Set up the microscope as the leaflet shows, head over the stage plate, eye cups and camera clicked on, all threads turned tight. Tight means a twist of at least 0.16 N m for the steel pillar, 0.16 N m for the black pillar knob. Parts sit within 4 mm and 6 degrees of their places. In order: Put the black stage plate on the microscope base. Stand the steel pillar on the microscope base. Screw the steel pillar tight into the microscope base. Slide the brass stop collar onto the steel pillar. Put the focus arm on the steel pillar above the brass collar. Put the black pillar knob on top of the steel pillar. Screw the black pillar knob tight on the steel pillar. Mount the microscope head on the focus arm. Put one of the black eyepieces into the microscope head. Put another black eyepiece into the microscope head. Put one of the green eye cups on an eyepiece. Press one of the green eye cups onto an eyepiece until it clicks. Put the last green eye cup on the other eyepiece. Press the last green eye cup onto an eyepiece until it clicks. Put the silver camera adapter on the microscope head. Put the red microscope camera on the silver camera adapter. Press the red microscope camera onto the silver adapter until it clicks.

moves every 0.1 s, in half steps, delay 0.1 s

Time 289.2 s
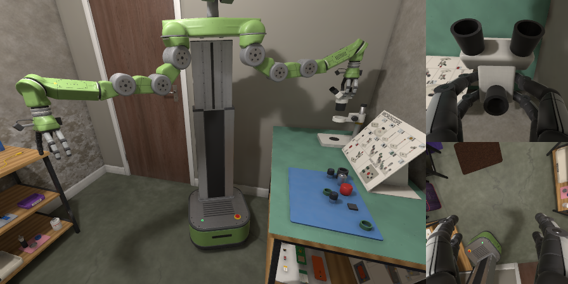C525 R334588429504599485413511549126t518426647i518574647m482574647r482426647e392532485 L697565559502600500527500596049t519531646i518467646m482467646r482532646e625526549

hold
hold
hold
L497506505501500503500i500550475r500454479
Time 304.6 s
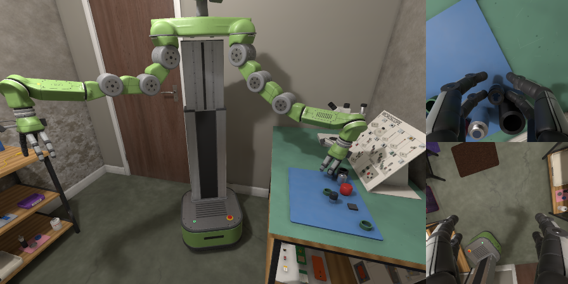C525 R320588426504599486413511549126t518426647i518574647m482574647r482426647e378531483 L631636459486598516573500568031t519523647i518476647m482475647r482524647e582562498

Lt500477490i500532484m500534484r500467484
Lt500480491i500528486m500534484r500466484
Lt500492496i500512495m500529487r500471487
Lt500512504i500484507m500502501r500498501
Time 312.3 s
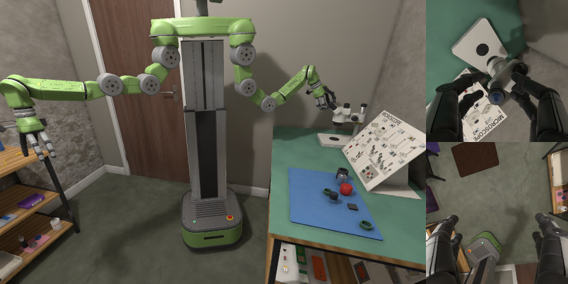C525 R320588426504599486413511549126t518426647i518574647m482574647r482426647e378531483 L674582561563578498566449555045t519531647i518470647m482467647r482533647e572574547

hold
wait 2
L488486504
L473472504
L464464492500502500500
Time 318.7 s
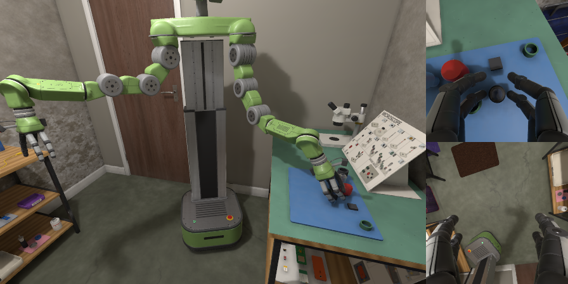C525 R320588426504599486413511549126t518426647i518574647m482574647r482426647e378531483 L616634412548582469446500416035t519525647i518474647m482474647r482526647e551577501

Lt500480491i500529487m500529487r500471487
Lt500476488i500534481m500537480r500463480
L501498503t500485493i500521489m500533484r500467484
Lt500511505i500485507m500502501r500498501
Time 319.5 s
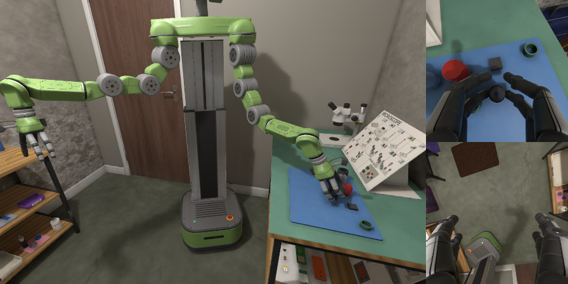C525 R320588426504599486413511549126t518426647i518574647m482574647r482426647e378531483 L616633413548582469446500416020t519518646i518483647m482479647r482522648e551577501

L510438531499496502500t500500501m500505499
L518428559498490503500m500506499r500494498
L526424586497482505500t500499500m500507498r500493498
L532424602494474508500r500493498
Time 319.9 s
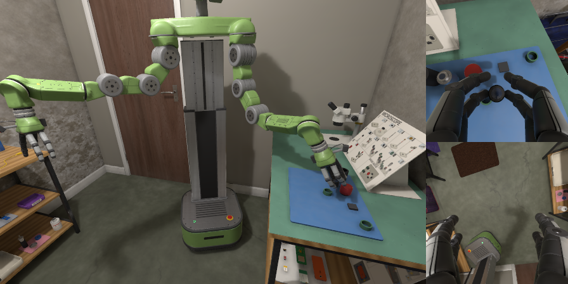C525 R320588426504599486413511549126t518426647i518574647m482574647r482426647e378531483 L618621420549582470450498413021t519519647i518482647m482479648r482521648e551577505

L535430611492464512500m500508497r500493497
L537434615491456513500m500509497r500492497
L538440618489448512500m500509497
L538442618488442511500m500509497r500491497
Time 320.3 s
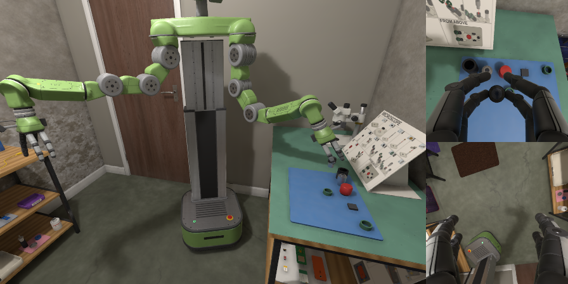C525 R320588426504599486413511549126t518426647i518574647m482574647r482426647e378531483 L625606443549584477474489404020t519518647i518482647m482479648r482521647e550578515

L538444621486436510500m500510497
L540446622484430509500r500490496
L540448622483426508500m500510496
L540450622482424505500m500511496r500489496
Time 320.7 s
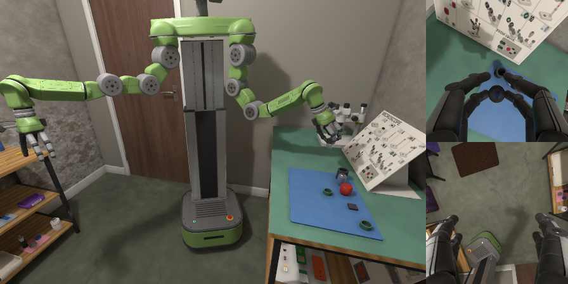C525 R320588426504599486413511549126t518426647i518574647m482574647r482426647e378531483 L631596465551585488513479403020t519518647i518482647m482479647r482521647e550577521

L539452624482422502500
L539454624481420499500m500512496r500488496
L542454623482422495500
L543456624481422492500r500487496
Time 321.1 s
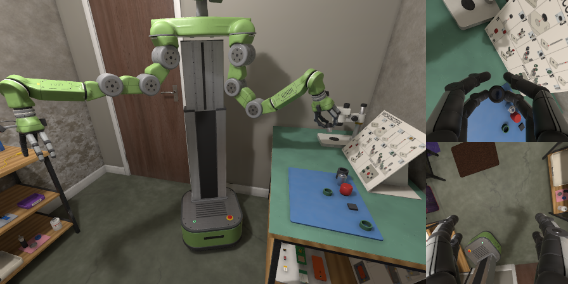C525 R320588426504599486413511549126t518426647i518574647m482574647r482426647e378531483 L639586490552586503560466428020t519518647i518482647m482480647r482521647e553574524

L544458627481424489500m500513496
L544460627483428486500
L544462627484432484500m500514495r500486496
L545464625485436483500
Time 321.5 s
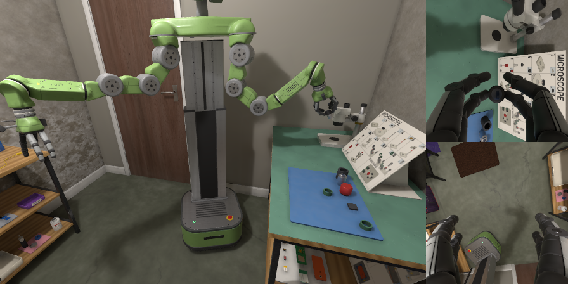C525 R320588426504599486413511549126t518426647i518574647m482574647r482426647e378531483 L647578515552583519584454472020t519518647i518482647m482480647r482520647e559572527

L547466627485442483500r500485496
L547468627488450482500m500515495r500485495
L548472628490458483500
L551478627491464484500m500516495r500484495
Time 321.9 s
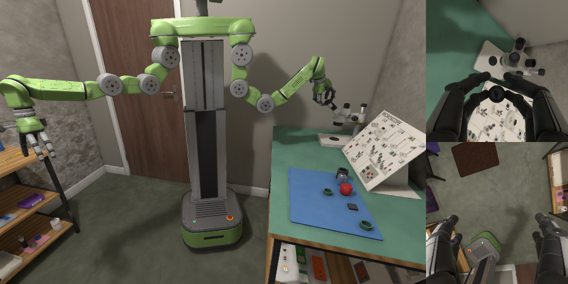C525 R320588426504599486413511549126t518426647i518574647m482574647r482426647e378531483 L657570544551580532580442516020t519518647i518482647m482480647r482520647e567570532

L551486617494474488500
L549496602496482492500m500516494r500483494
L542508573m500517494
L534518543499496497500
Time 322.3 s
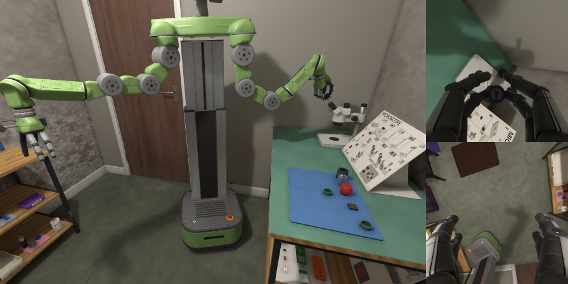C525 R320588426504599486413511549126t518426647i518574647m482574647r482426647e378531483 L667568566551578537572438531020t519518647i518482647m482480647r482520647e576568539

L521516519m500518494r500483494
hold
Lr500482493
Lm500519493
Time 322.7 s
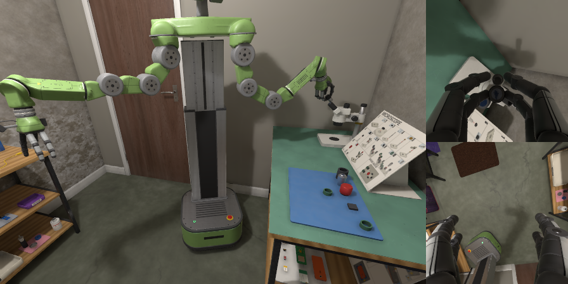C525 R320588426504599486413511549126t518426647i518574647m482574647r482426647e378531483 L671570569551578537571438532020t519518647i518482647m482480647r482520647e578568542

Lr500481493
hold
L501502506m500520493
L502508518
L503516534m500521492r500480492
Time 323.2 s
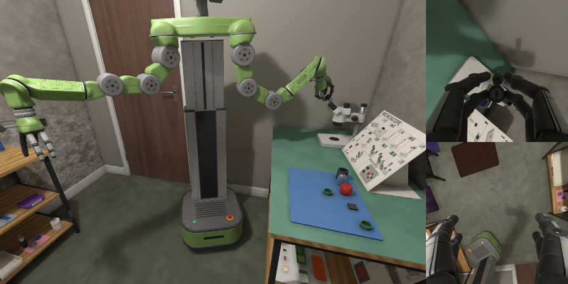C525 R320588426504599486413511549126t518426647i518574647m482574647r482426647e378531483 L671570569551577537571438532020t519518647i518482647m482480647r482520647e578568542

L506520541
L507522539501498498500
L507516525m500522492
L506512509500500500500r500479492
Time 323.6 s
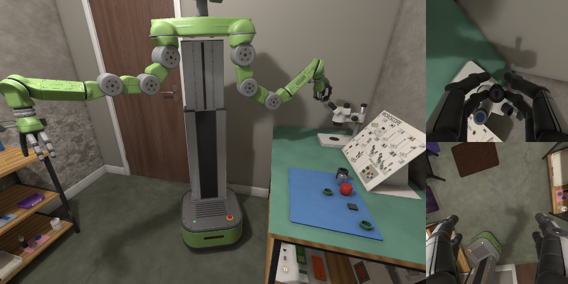C525 R320588426504599486413511549126t518426647i518574647m482574647r482426647e378531483 L672574576551577538571437532020t519518647i518482647m482480647r482520647e578569544

L504504501
L503504499m500523491r500479491
L506504499
L507506500r500478491
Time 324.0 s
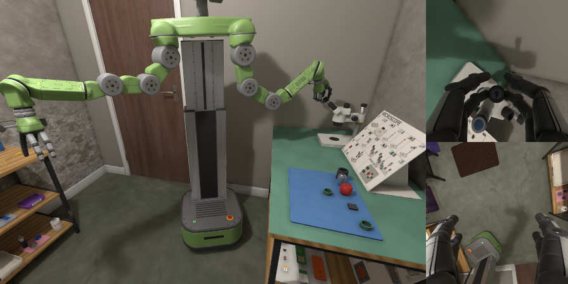C525 R320588426504599486413511549126t518426647i518574647m482574647r482426647e378531483 L673576577551577538571437532020t519518647i518482647m482480647r482520647e578570545

L510508500m500524491
L509508501
L506506502r500478491
L502502501m500525490r500477491
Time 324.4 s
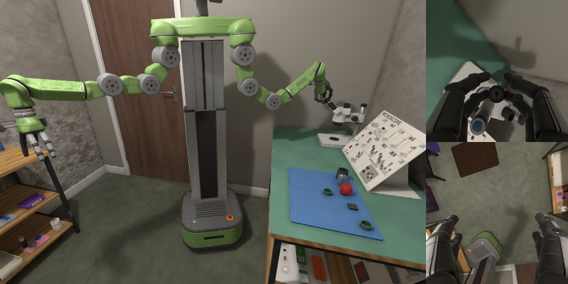C525 R320588426504599486413511549126t518426647i518574647m482574647r482426647e378531483 L675577577551577538571437532020t519518647i518482647m482480647r482520647e578570544

hold
Lr500477490
Lm500526490
L501500503m500526489r500476490
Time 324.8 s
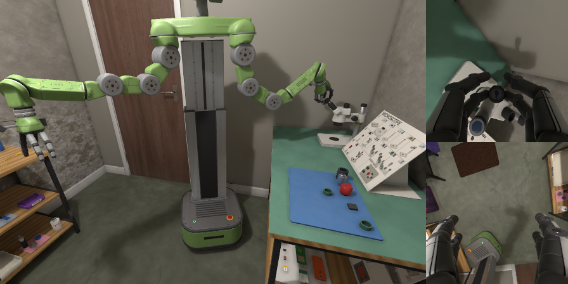C525 R320588426504599486413511549126t518426647i518574647m482574647r482426647e378531483 L675577576551577538571437532020t519518647i518482647m482480647r482520647e578570544

L506506502
L513512499
L516514499m500527489
L513512499
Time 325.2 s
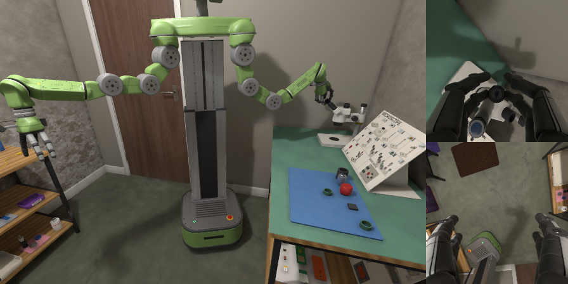C525 R320588426504599486413511549126t518426647i518574647m482574647r482426647e378531483 L676578576551577538571437532020t519518647i518482647m482480647r482520647e579570544

Lr500475489
L502502501m500528488
hold
hold
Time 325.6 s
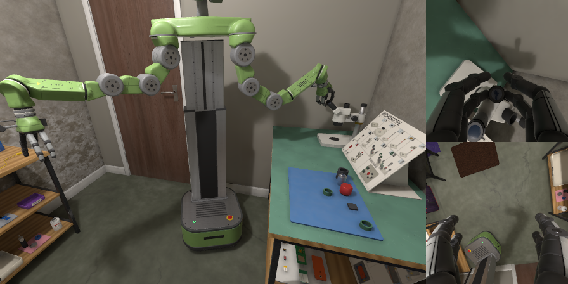C525 R320588426504599486413511549126t518426647i518574647m482574647r482426647e378531483 L678580576551577538571437532020t519518647i518482647m482480647r482520647e579570544

Lr500474489
hold
Lm500529487
L502502501r500473488
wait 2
Lt500517500i500488500m500487500r500513500
hold
Li500488500m500487500r500513500
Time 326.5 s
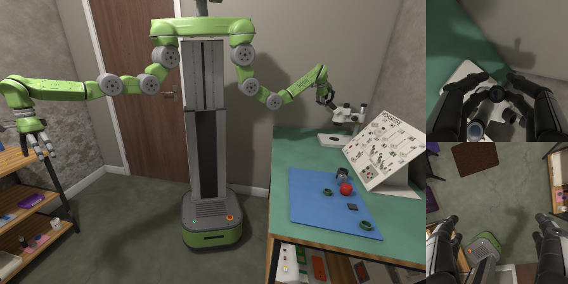C525 R320588426504599486413511549126t518426647i518574647m482574647r482426647e378531483 L678580576551577538571437532035t519527647i518476647m482477647r482523647e579570544

Li500492500m500487500r500513500
Lm500495500r500505500
Lm500499500r500501500
hold
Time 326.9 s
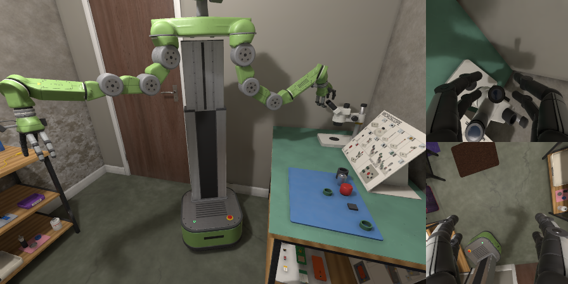C525 R320588426504599486413511549126t518426647i518574647m482574647r482426647e378531483 L678580576551577538571437532052t519535647i518467647m482464647r482536647e579570544

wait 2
L488484499
L475470495
L465462481
L461466461502502501500
